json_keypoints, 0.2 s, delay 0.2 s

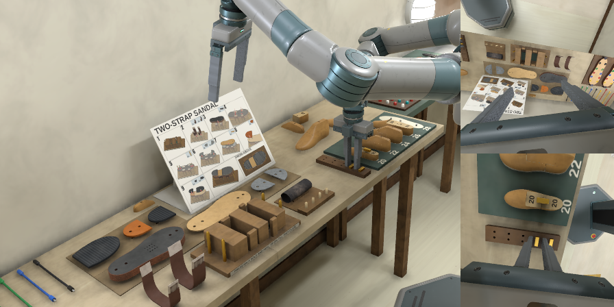R 448 -42 17, 0 0 -100, -95 30 0, 24. L 623 501 489, 20 0 -98, 0 100 0, 128. Base. Camera -21 1701 1001, 42 -78 -46, -89 -44 -8
{"right": {"points": [448.9, -41.9, 137.0, 469.6, -48.2, 17.0, 427.4, -35.1, 17.1]}, "left": {"points": [599.3, 501.5, 607.0, 623.3, 575.1, 489.1, 623.3, 427.1, 489.6]}, "base": [0.0, 0.0, 0.000]}

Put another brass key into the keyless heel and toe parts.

{"right": {"points": [449.4, -41.8, 136.3, 458.5, -44.6, 16.2, 439.2, -38.6, 16.3]}, "left": {"points": [599.2, 501.5, 607.0, 623.3, 575.1, 489.2, 623.2, 427.1, 489.7]}}
